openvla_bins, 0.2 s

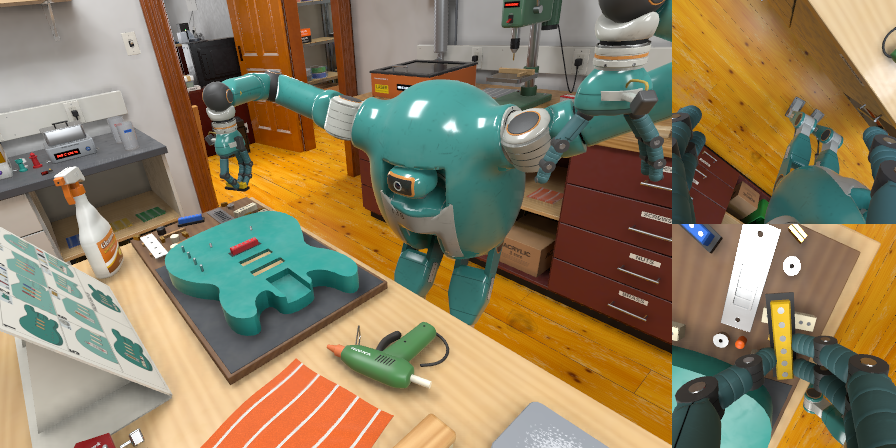R -270 -117 1144, 11 86 50, 48 -49 73, 9, tips 0 -13 145, 12 13 147, -12 13 146. L 386 -78 608, 11 87 47, -99 4 16, 126, tips 0 75 145, 12 -74 147, -12 -74 147. Base. Camera 1397, -11 -87 -48

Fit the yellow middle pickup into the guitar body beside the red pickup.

141 145 93 124 91 108 0 128 128 128 128 128 128 128 128 128 128 128 128 128 128 128 255 128 128 128 128 128 128 128 128 128 128 128 128
